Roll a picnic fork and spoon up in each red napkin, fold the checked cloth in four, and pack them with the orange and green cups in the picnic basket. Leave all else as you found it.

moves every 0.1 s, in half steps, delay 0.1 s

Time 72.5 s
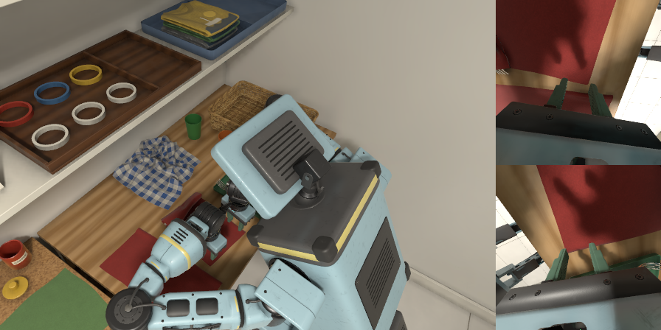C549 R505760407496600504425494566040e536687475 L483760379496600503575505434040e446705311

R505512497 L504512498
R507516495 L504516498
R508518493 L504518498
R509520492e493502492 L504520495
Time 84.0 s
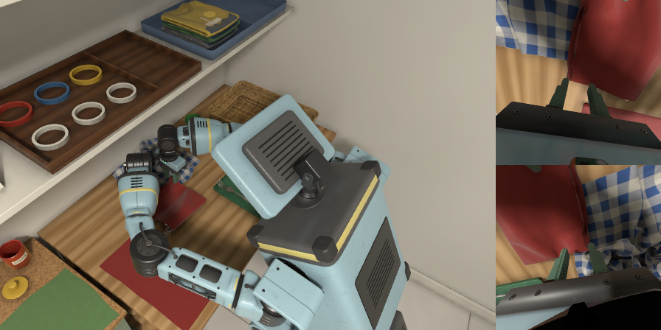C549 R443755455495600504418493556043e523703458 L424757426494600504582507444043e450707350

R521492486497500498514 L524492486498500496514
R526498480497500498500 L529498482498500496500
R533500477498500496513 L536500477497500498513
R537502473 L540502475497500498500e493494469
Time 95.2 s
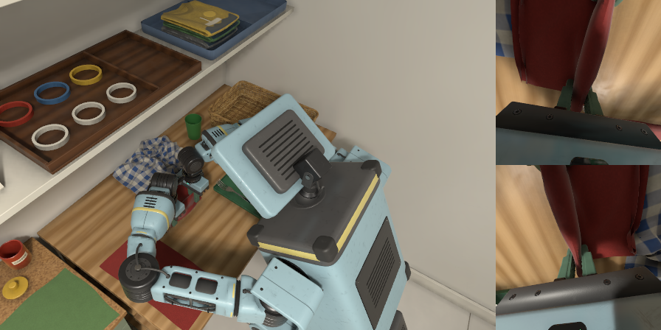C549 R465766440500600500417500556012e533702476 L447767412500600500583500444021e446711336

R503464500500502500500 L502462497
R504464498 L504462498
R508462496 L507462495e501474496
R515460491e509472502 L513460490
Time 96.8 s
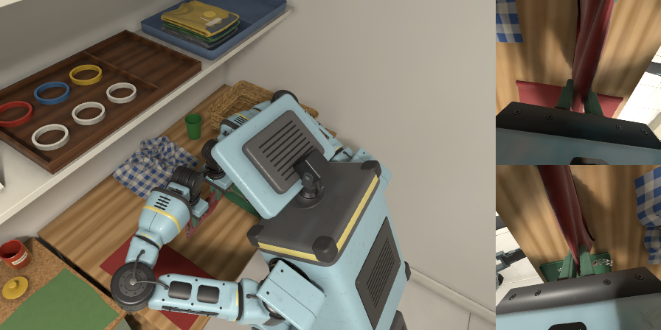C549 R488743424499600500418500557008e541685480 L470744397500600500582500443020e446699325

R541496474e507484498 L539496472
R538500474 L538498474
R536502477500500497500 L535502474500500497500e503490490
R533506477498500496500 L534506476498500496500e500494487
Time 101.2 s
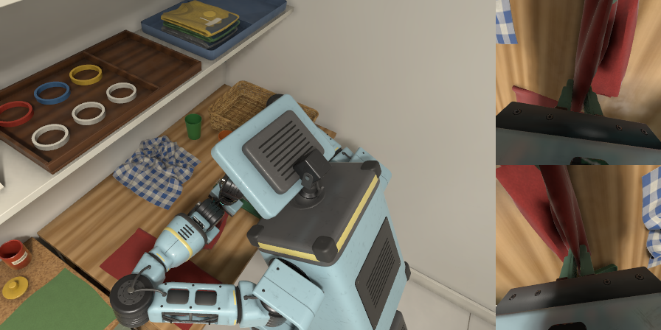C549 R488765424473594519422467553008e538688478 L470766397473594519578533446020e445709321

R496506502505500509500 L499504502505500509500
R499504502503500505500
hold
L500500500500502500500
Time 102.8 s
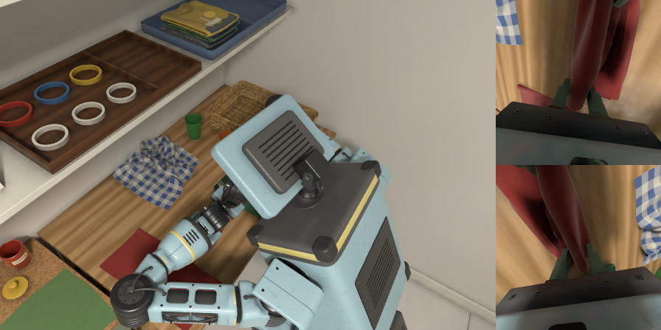C549 R488766424466591523425460552031e537688476 L470766397466591523575541448032e445710321

R504498498 L504498495
R505498497500500500508 L505496497498500499508
R508494493500500497500 L508492496497500498500
R511488493497500495508 L511488493497500495507
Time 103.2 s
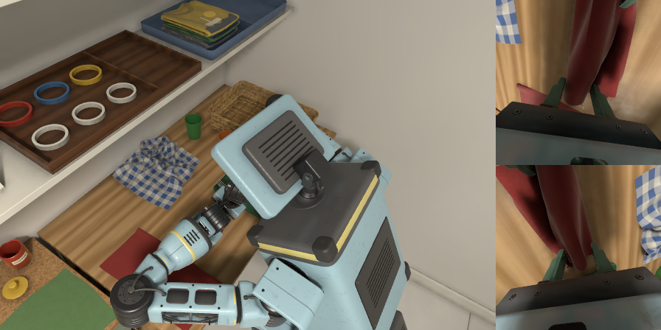C549 R489765423467592523425460552047e537687476 L471766396467592523575540448048e445709321

R512484491495500493500 L512484491496500492500
R513482490493500492500e507486501 L513482490495500491500e502480497
R513482490495500491500 L513482490493500492500
R513482493495500491503 L513482493493500492503
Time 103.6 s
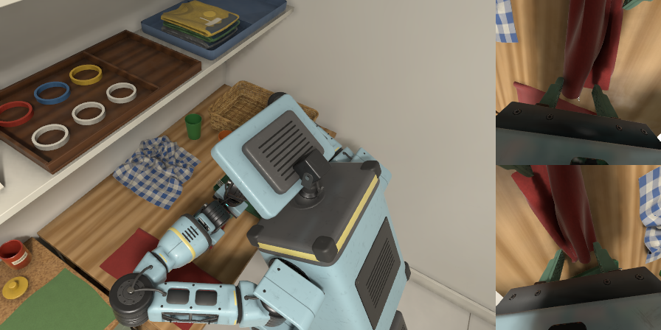C549 R491762422471594520423465554055e538685477 L473763394472594520577535446055e445707321

R511482493493500489500 L512482494493500489500
R511482493493500489500 L511482493493500489500
R511482493493500489500 L509482492493500489500
R509482495493500489500 L511482493493500489500
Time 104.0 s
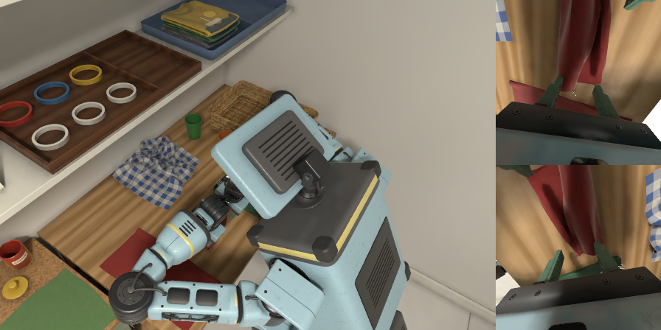C549 R494758420479597514421475555058e540684478 L476758392479597514579525445058e446704321

R507482495495500491500 L508482496492500491500
R505484497493500492497 L505482497493500492497
R504484498492500491500 L502484497495500491497
R502484497493500489497 L502486497493500489500
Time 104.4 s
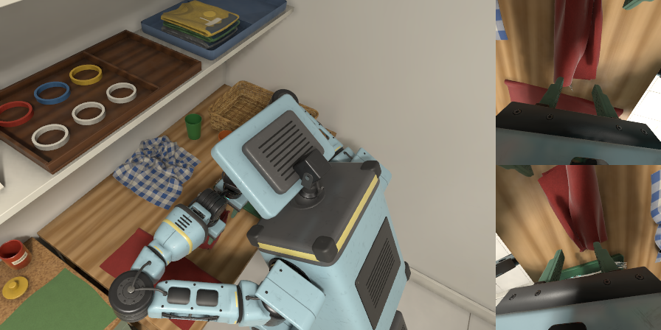C549 R496754419486599509419483556055e541684479 L478754391486599509581517443055e446702321

R502486497495500491500 L503486500493500489500
R503486500495500491497 L503486500495500491497
R503486500493500492500 L501486498495498493500
R501490498495500493500 L501488498495500493500
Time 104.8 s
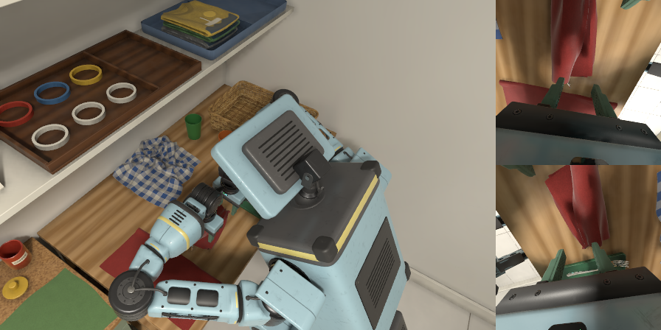C549 R496751418492600505418491557050e541685480 L478752391493600505582509443052e446701321

R500496500
hold
hold
R505498509498500499497 L492500507500500500497
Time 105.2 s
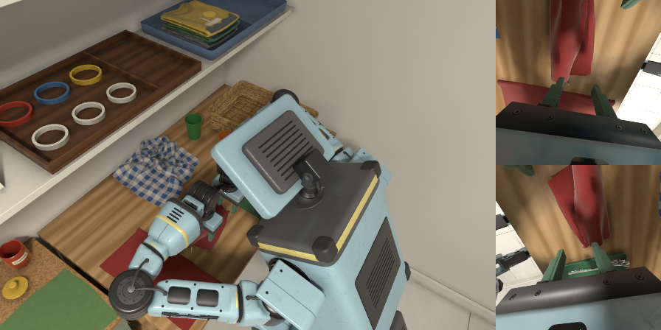C549 R496750418495600503418495557050e542685480 L478750391496600503582505443052e446701321

R512496520500500497500 L483502512498498499500
R513496528500498497500e521496519 L479504517497498498497
R514496531498498496497e524496521 L478506518497500498500
R516496535498500496500 L477506520497500498497
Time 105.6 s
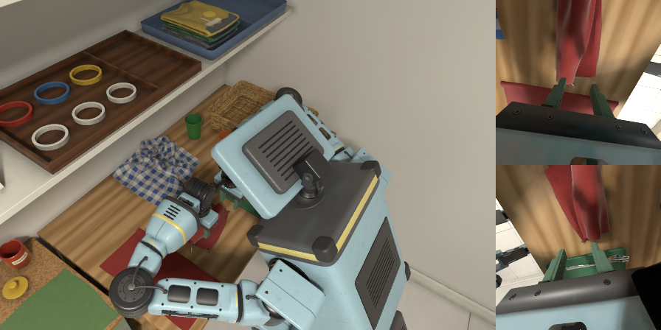C549 R499749423497600502417496556044e544685483 L475750393497600502582503443046e446701322

R517498536498500496497 L478510518498498496500
R517502536 L479514517500500497497
R514502537498500499496 L482516514498500499500
R513506535 L483522512500500500497e499504504
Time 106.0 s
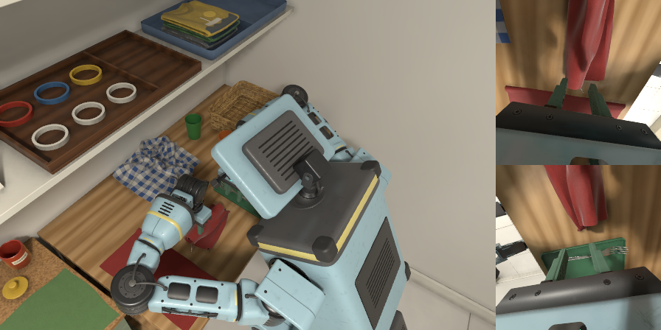C549 R503749431499600501417499556037e550686489 L470753397500600500582500443040e446703325

R511510534 L487528510
R509510527e520504516 L489528507500500500497
R507508523e517498511 L492526507
R505506514 L496516505500500500497
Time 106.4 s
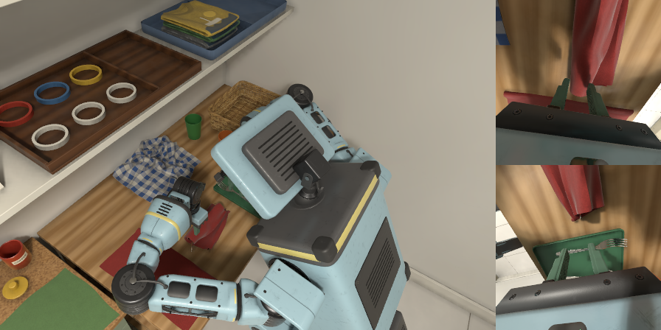C549 R505750438499600500417500556037e556688494 L467759399500600500582500443034e445705326

hold
L500500500502500501497
hold
L500500500500500500497
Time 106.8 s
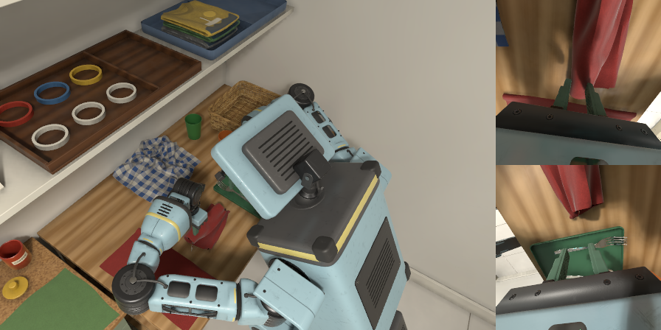C549 R505751439500600500417500556037e558688495 L467760400500600500582500443028e445706327

hold
L500500500500500500497
hold
L500502500500500500497
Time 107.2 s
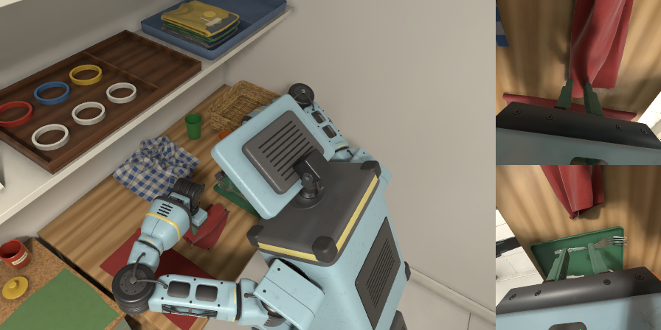C549 R505751439500600500417500556037e557688495 L467760400500600500582500443022e445706327

hold
L501502498500500500497
L502502497
L504502495500500500497
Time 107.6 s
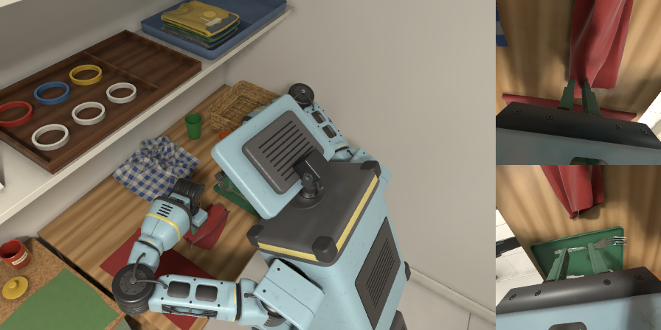C549 R505751439500600500417500556037e557688495 L467760400500600500582500443016e445706327

L505502497
L505504497500500500497
L505502497
L507502495500500500497
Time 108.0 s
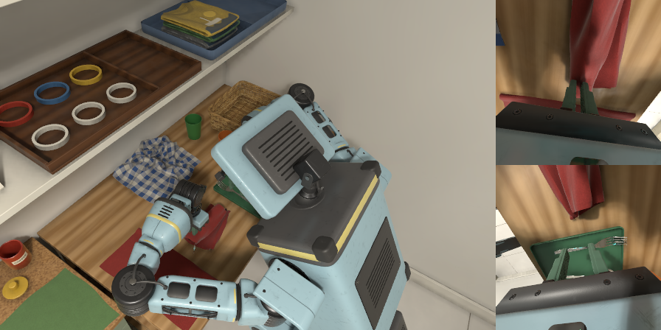C549 R505751439500600500417500556037e557688495 L468761399500600500582500443010e445706326

L507500495
L505502497498500499497
L505502497
L505502497
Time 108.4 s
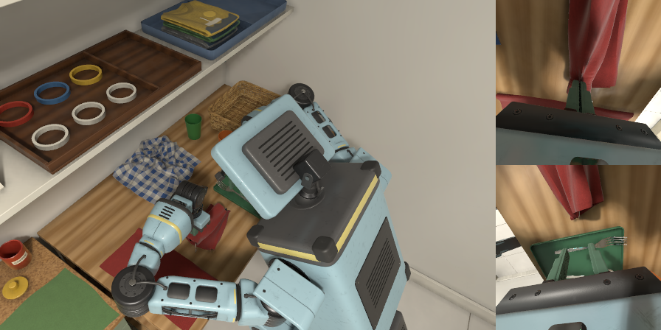C549 R505751439500600500417500556037e557688495 L470761398500600500583500443002e445706326

L507502495
L507502495
L505502497500500500507
L505502497
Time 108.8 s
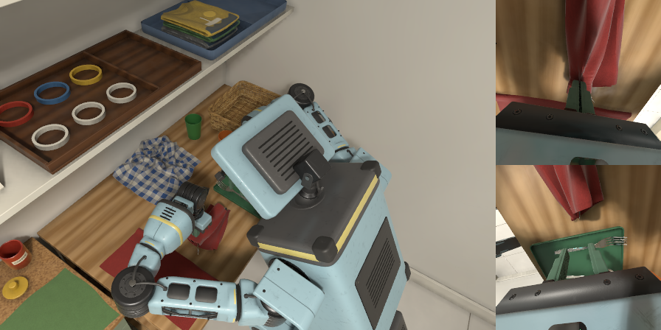C549 R505751439500600500417500556037e557688495 L471761397500600500582500443002e445707325

L505502497
L505502497
L507502495
L507502495
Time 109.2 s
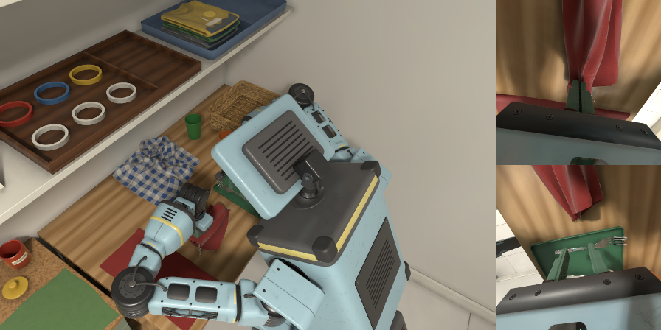C549 R505751439500600500417500556037e557688495 L472762396500600500582500443002e445707325

L505502497
L505500497
L505502497
L507502495
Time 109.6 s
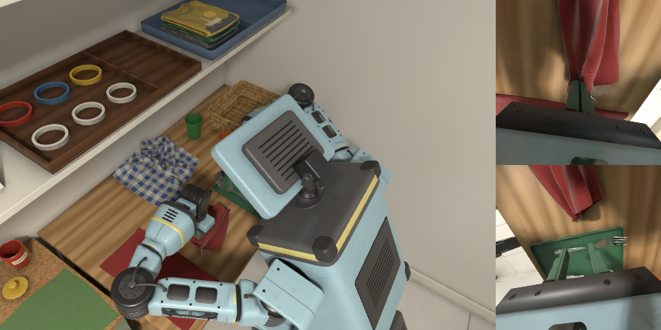C549 R505751439500600500417500556037e557688495 L473762395500600500582500443002e445707325

L507502495
L505500497
L505502497
L505502497
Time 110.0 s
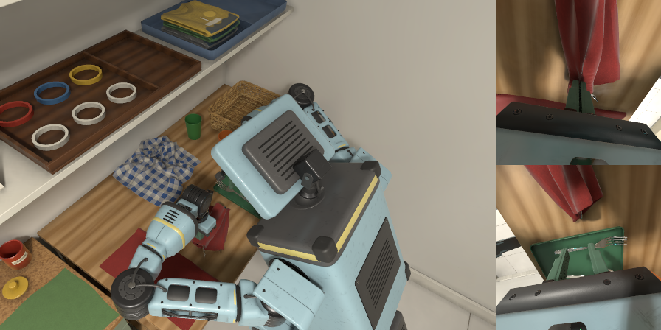C549 R505751439500600500417500556037e557688495 L475762395500600500582500443002e445707324

L507502495
L507500495
L505502497
L504502498
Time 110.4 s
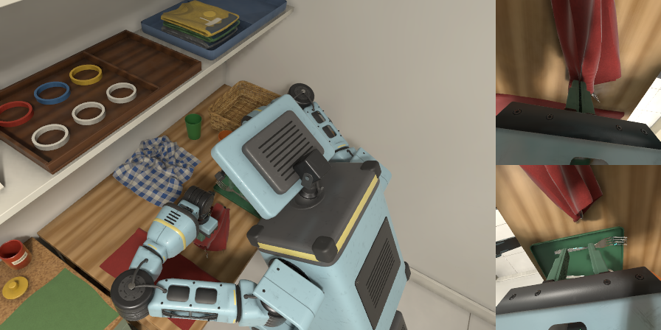C549 R505751439500600500417500556037e557688495 L476762394500600500582500443002e445707324

L504502498
hold
hold
hold
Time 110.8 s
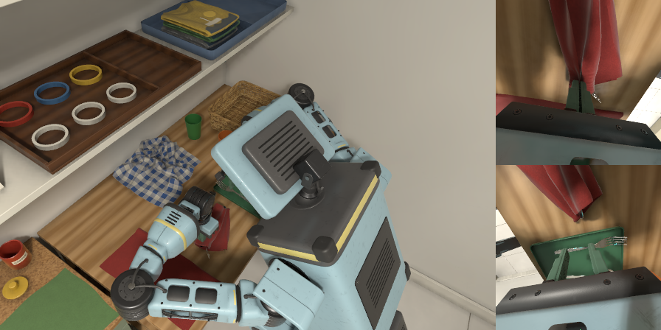C549 R505751439500600500417500556037e557688495 L476762393500600500582500443002e445707324

hold
hold
L500500500
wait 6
R491498495498496496504 L500494500500498500510
R483498489498494493510 L500488500498496499512
R478498486496492492500 L500484500498494496500
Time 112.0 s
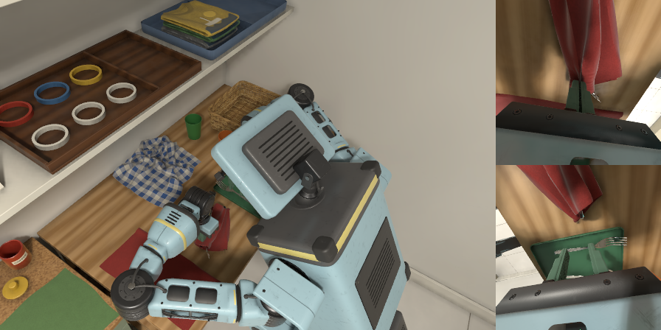C549 R504751438501600500417501556041e557688495 L477762393500600500583500444003e445707324

R474496485495490491508 L500482500497494495510
R472498483495490491500 L499482502497492495500
R469498481495490491508 L499482502497492495511
R469498481493488489500 L500484500498492493500
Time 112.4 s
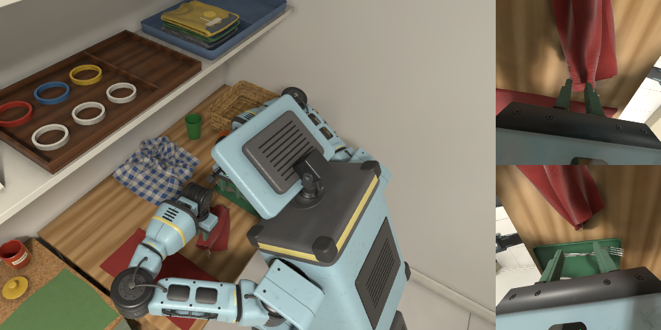C549 R499750435508600497414508550055e550690490 L476758393503600498585496448024e445706324

R468500483493486489507 L499484502496490492514
R470502484495488491500 L498486503494486488500
R468502485496488492506 L498488503494484485513
R470504487497488490500 L495490503494484485500
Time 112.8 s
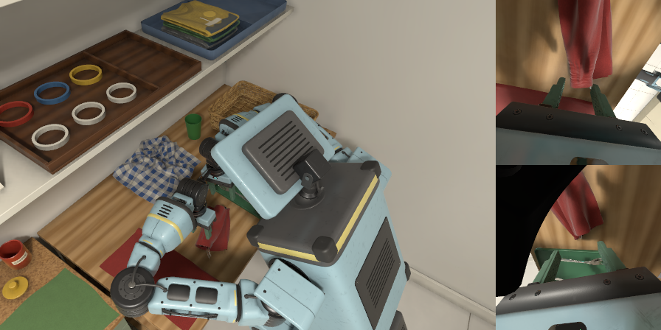C549 R492750431516598493410518541070e542693485 L476755394510599495589488455049e445705324

R473504486497490490504 L495492503493484487508
R476504489496490492500e477502472 L496494505494486488500
R482504491497492495500e480504477 L496494505496488489500
R489502494e490506490 L498496503
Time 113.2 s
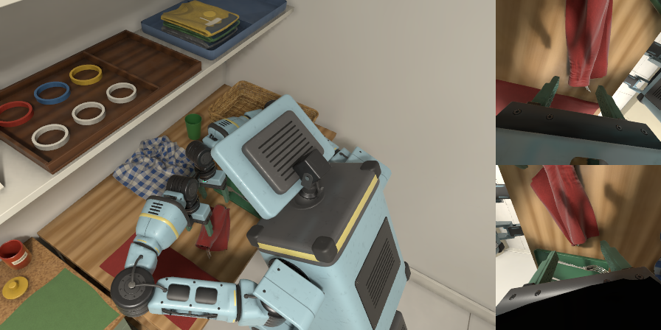C549 R486751428524597492409525532080e535695478 L475753395522597492592477467070e445706325

Re495504496
R500500500500500500500
hold
R500498500 L500500497500500500497
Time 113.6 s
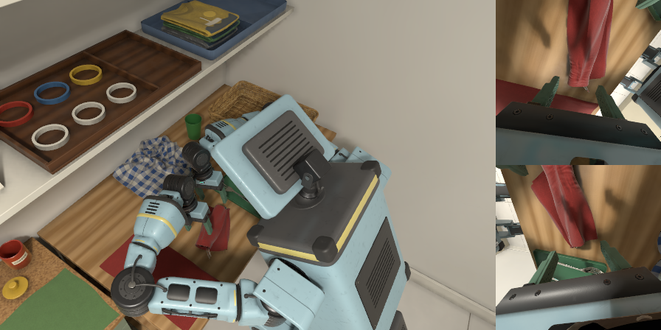C549 R485751428525596492409526531080e534696476 L475752395525597492592474470070e445706325

L501500488
L503500477500498500497
L503502470
L503502467500496500497e501498466
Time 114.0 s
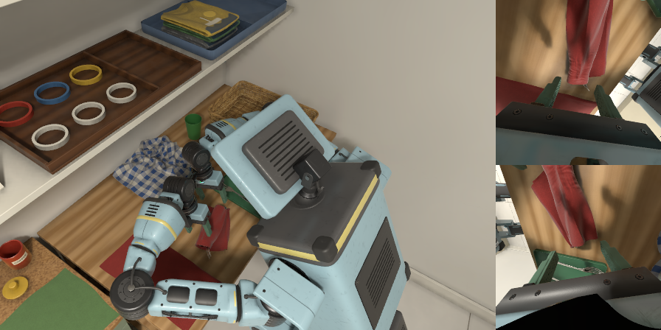C549 R485751428525596492409526531080e534696476 L475752392524597492592474470064e445706322

L504504465e503494464
L506506464500496500497
L507508462498496499500
L508508463498496499497
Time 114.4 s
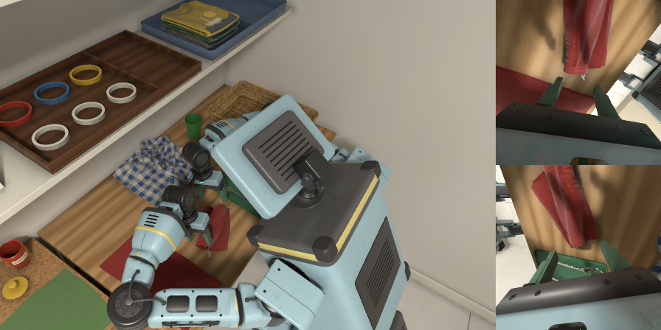C549 R485751428525596492409526531080e534696476 L476753385524597493593475473058e446706314

L511510466
L512510469500496500497
L515516471
L517522472500500500497
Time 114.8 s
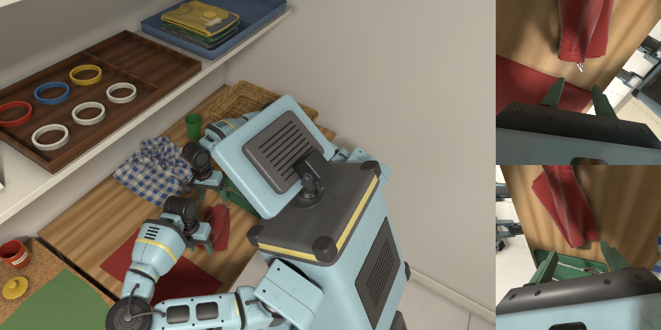C549 R485751428525596492409526531080e534696476 L478755378525597493593474475052e447707307

L514526475
L512530481500500500497
L507530491
L502530497500500500497
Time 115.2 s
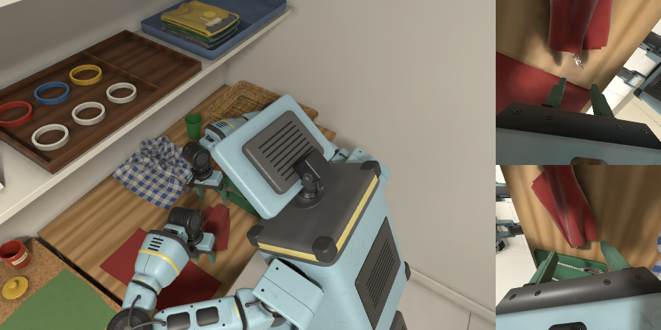C549 R485751428525596492409526531080e534696476 L482761372525597494594474476046e448710302

L500528500
L502522501500500500497
L502514501
L500504500500500500497
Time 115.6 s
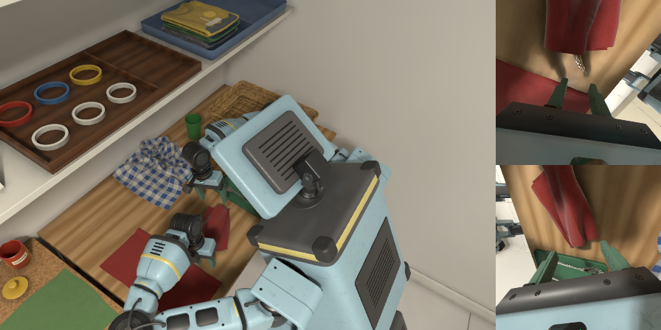C549 R485751428525596492409526531080e534696476 L482767372525597493594474476040e448713302

hold
L500500500500500500497
L500500500
L499500502500500500497
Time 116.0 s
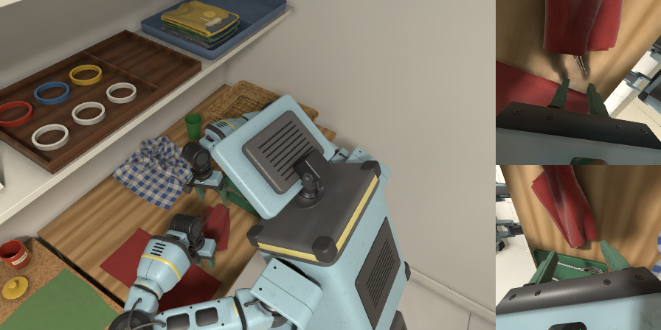C549 R485751428525596492409526531080e534696476 L482768372525597493593474476034e448714302

L501500506
L503500510500500500497
L501500511
L501500511500500500497
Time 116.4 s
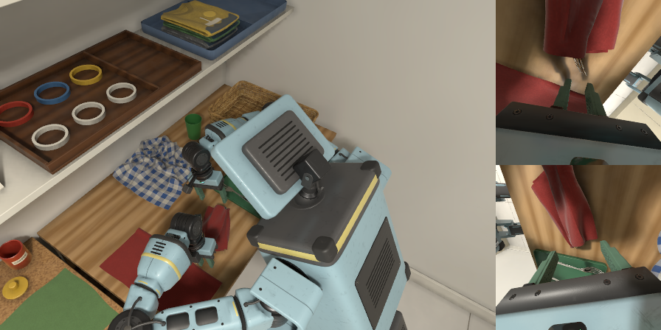C549 R485751428525596492409526531080e534696476 L482768372525597493593474476028e448714303

L503500510
L503500510500500500497e497492510
L503500510
L503498510500500500497
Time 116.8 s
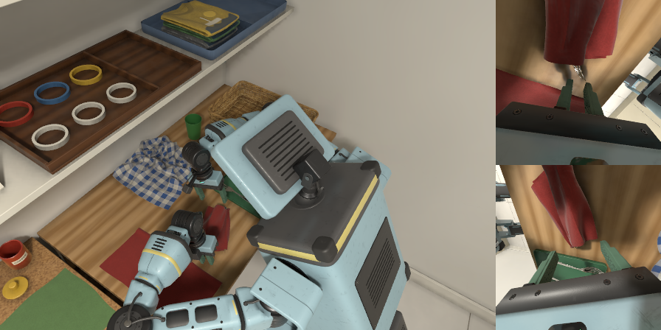C549 R485751428525596492409526531080e534696476 L483768375525597493593474476022e447713306

L503500510
L501500511500500500497
L501500511
L503500510500500500497
